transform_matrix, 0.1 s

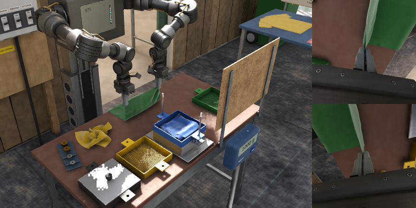R 416 -88 118, 3 1 -100, 100 -1 3, 2. L 414 162 110, 3 -1 -100, -100 0 -3, 2. Base. Camera 1505 -1012 1049, -57 61 -55, 72 69 1
right matrix: 0.012 0.999 0.031 0.416 1.000 -0.012 0.006 -0.088 0.006 0.031 -0.999 0.118; gripper: 0.002
left matrix: -0.005 -1.000 0.030 0.414 -1.000 0.005 -0.006 0.162 0.006 -0.030 -1.000 0.110; gripper: 0.002
base: 0.000 0.000 0.000

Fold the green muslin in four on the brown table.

right matrix: 0.011 0.999 0.047 0.390 1.000 -0.012 0.005 -0.090 0.006 0.047 -0.999 0.118; gripper: 0.000
left matrix: -0.005 -0.999 0.039 0.391 -1.000 0.005 -0.005 0.161 0.005 -0.039 -0.999 0.111; gripper: 0.000
